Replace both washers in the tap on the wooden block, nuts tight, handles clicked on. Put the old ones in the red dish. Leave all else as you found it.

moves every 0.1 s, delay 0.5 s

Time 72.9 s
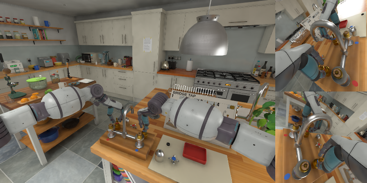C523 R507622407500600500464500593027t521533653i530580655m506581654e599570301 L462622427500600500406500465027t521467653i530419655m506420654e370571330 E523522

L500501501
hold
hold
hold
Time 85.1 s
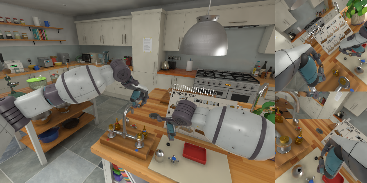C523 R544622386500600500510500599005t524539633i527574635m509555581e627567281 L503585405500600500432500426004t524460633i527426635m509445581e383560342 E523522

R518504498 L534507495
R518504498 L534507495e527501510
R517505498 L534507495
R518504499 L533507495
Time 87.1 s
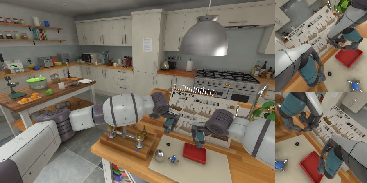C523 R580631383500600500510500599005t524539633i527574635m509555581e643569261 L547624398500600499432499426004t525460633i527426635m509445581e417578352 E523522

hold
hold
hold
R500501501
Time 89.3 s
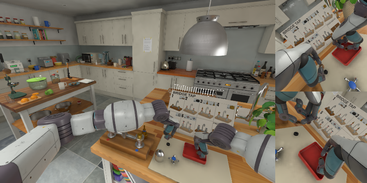C523 R585647381500600500510500599006t524538633i527574635m509555581e643577257 L547632397500600500433500426004t524460633i526425636m509445581e417582352 E523522

hold
Rm500500501
Rm500500501
hold
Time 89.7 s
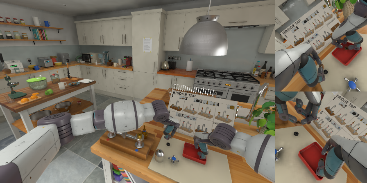C523 R585647381500600500510500599015t524534633i526582635m509554590e643577257 L547632397500600500433500426004t524460633i526426636m509445581e417582352 E523522

hold
R500487498 L510501496
R501475494 L520503492
R505470479 L527504488
R509476461 L528505487
R510484449 L529505486e526503503
R510490445500500500500 L530504486e526502503
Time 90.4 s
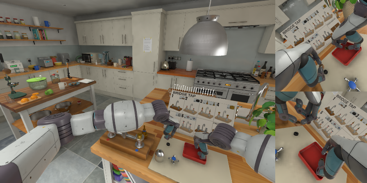C523 R585647381500600500510500599014t524534633i526582635m509554593e643577257 L547632397500600500433500426004t524460633i526426636m509445581e417582352 E523522

R510495443 L529504488e526503502
R511496443 L528506488e526505501
R511495444 L528505489
R511495445 L527507488
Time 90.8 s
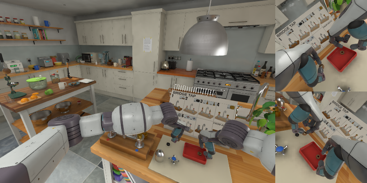C523 R588636368500600501510499599014t524534633i526582635m509554593e650571245 L560634391500600499433499426004t524460633i526426636m509445581e428584353 E523522

R509496451 L519517491
R507496462 L510524495
R503498479 L503525499
R501500493 L500520501t501497499i501503498
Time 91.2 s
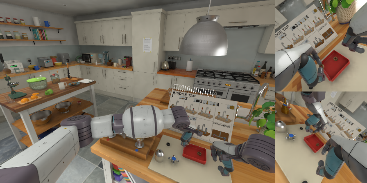C523 R592633348500600501510499599014t524534633i526582635m509554593e656569230 L570636387500600499433500426004t524460633i526426636m509445581e436586354 E523522

L500511501t500499500i500501500
Lt500501500i500499500e499499501
L500500500
R500500499 Lt500501500i500499500
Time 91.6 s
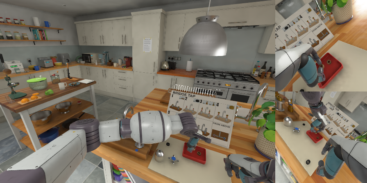C523 R595632330500600501510499599014t524534633i526582635m509554593e660566211 L577643384500600499433499426004t524460633i526426636m509445581e444590353 E523522

Lt500502500i500498500
Lt500504500i499495500m500501504
Lt500506500i499493499m500500507
Lt500504500m500500508
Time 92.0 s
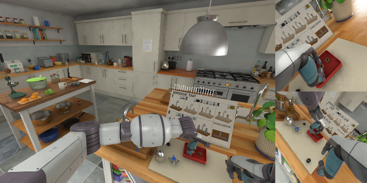C523 R595632329500600500510500599014t524534633i526582635m509554593e661566208 L577647384500600500433500426005t524460633i526425636m509445581e444592352 E523522

Lm500500507
hold
Lm500500503
L500498500
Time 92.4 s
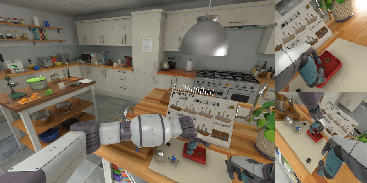C523 R595631329500600500510500599014t524534633i526582635m509554593e661566209 L577647384500600500433500426009t524463633i526421636m509446583e444591352 E523522

L500487500i500501500
L500475500
L500469500
L500473500
L500484500
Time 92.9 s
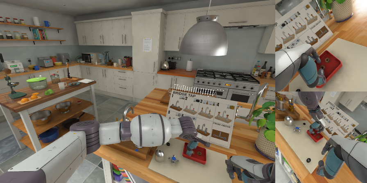C523 R595632329500600500510500599014t524534633i526582635m509554593e661566209 L577647384500600500433500426014t524466633i526417636m509446592e444591352 E523522

hold
hold
hold
R496500501e500497505 L488498507e489495501
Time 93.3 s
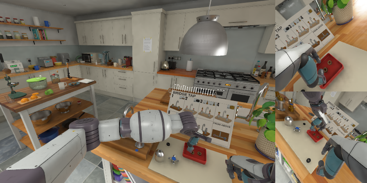C523 R595631329500600500510500599014t524534633i526582635m509554593e661566209 L577637384500600500433500426014t524466633i526418635m509446593e444587354 E523522

R493500503 L474496514e476493501
R490499504 L460495521e464493500
R490499504 L453496524e459494498
R491500504 L450496526e457493496
